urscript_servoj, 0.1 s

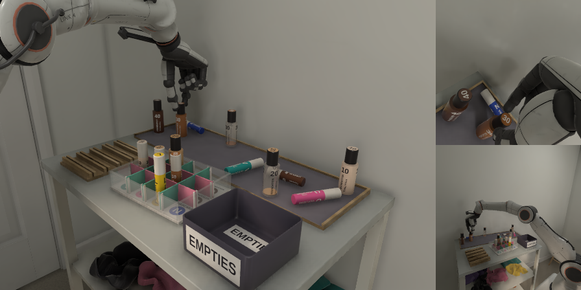R joints -21 43 51 -20 57 -7, 827 294 916, 1 0 -100, 97 25 1, 16, tips 21 40 176, 22 93 178, 9 62 105, -14 57 94, -30 56 85. Torso joints 348. Base. Camera 115 -455 1200, 71 60 -38, 65 -76 1
servoj([-0.3581, 0.7548, 0.8903, -0.3525, 0.9894, -0.1241])
rq_move(225)
set_thumb([0.021, 0.040, 0.176])
set_index([0.022, 0.093, 0.178])
set_middle([0.009, 0.062, 0.105])
set_ring([-0.014, 0.057, 0.094])
set_little([-0.030, 0.056, 0.085])
set_torso([0.348])
set_base([0.000, 0.000, 0.0000])

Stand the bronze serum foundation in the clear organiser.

servoj([-0.3578, 0.7514, 0.9071, -0.3478, 0.9714, -0.1175])
rq_move(236)
set_thumb([0.021, 0.042, 0.176])
set_index([0.022, 0.090, 0.177])
set_base([0.000, 0.000, 0.0001])
